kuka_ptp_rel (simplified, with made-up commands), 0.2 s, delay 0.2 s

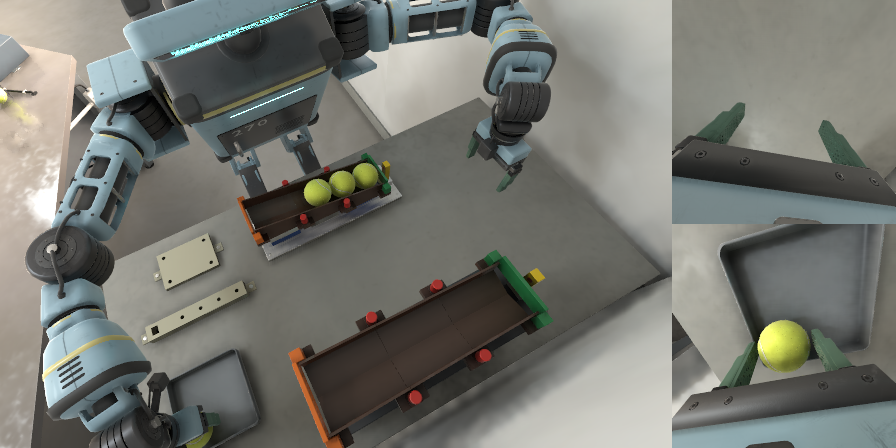R joints 120 38 -100 47 -83 82 9, 662 -413 39, 1 1 -100, 1 100 1, 74. L joints 130 72 -97 107 -86 92 126, 470 405 111, -1 0 -100, 100 0 -1, 104. Torso joints 358. Base. Camera 764 -93 794, -44 15 -89, 45 89 -7

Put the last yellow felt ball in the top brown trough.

R: GRIP(54.1)
